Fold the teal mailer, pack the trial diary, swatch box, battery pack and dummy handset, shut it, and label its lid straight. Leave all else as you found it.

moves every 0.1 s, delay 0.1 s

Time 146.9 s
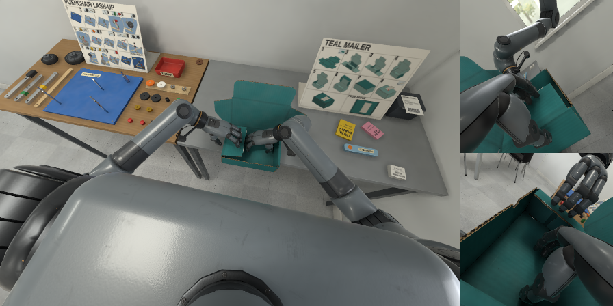C566 R530661331499600501402499521070t517502623i527589625m506588624r484590621e590610248 L497642328533594493408534518065t517493623i527410625m506413624r484413621e402607272 E512566

hold
L502504502500500503500t500495500i500504500m500504500r500504500
L502509502501500509500t500489500i499509500m500511500r501510500
L502513503502500514500t500488500i499512500m500512500r501512500
L501514503503500514500t500491500i499510500m500512500r500505500
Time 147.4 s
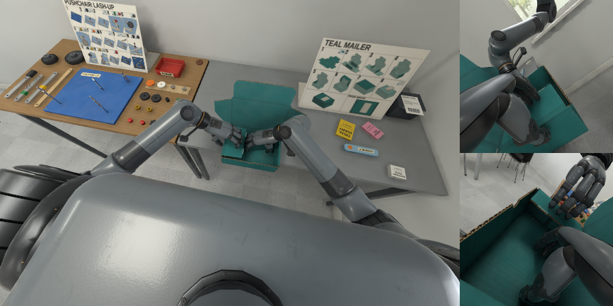C566 R530661331499600501402499521070t517502623i527589625m506588624r484590621e590610248 L497644328525597495405526519052t517486624i527419625m506417625r484420621e402607274 E512566

L500513503502500512500t501493499i500502499m500501499
L498512503501499510500t502480496i500508498m500503498
L497511503501499508500
L498511502501500507500t501485497i499511498m500507499r500501500
L500510501501500505500t500489498i499512499m500507500r501507500
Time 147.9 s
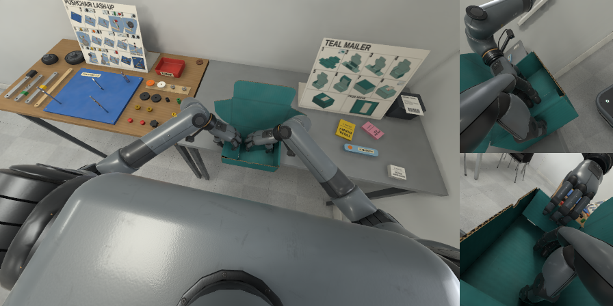C566 R530661331499600501402499521070t517502623i527589625m506588624r484590621e591610248 L496649329507600499402507519032t518473622i526426624m506423623r485422621e404606279 E512566

Lt501489498i499512498m500506500r501508500
Lt501487497i499511498m500505499r501507500
Lt501486497m500504499r500505500
Lt501492499i500505499m500502500
L502503502499501500500t500497500i500502500m500499501
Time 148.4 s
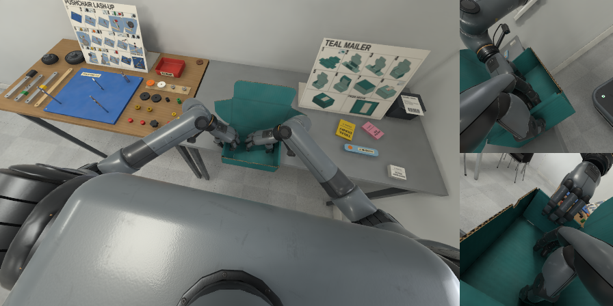C566 R530661331499600501402499521070t517502623i527589625m506588624r484590621e591610248 L495651329503600500402503519021t517470622i525433623m506431623r486432621e404606279 E512566

Lt500500501i500500501m500498501
L502504502
L501506503t500499500i500501500m500501500
L501509504499500499500i500500499m500501499r500499500
L500510505499500498500t500499499i500499499m500500499r500498500
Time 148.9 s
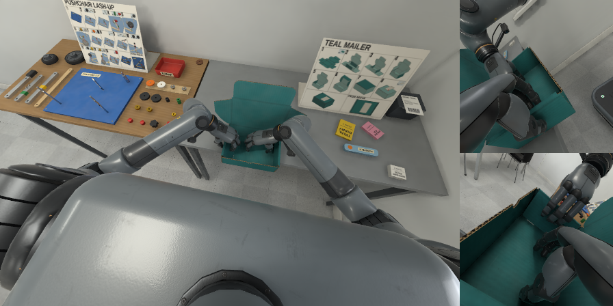C566 R530661331499600501402499521070t517502623i527589625m506588624r484590621e590610248 L496652329503600499402503520025t517473623i525432624m506430624r486433621e404606280 E512566

L500509506
L500509506500500499500
L500509506500500499500m500501500
R502514499 L499509506499500498500i500501500
L499508505
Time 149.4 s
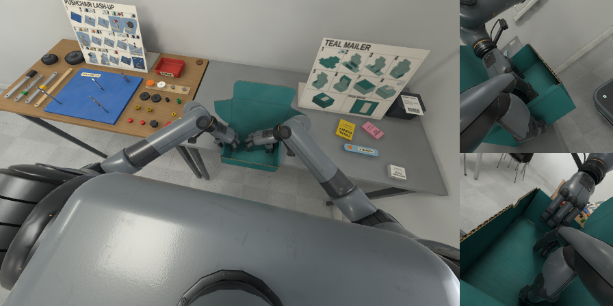C566 R530661331499600501402499521070t517502623i527589625m506588624r484590621e590610248 L496656330505600499402505520026t517473622i526430623m506430623r485431621e405606280 E512566

Lt500498499i500502500
L500503503
hold
Lm500501501
L500502503500500500500t501496500m500499501r500502500
L500501503500500499500t502484497i499508499m500503500
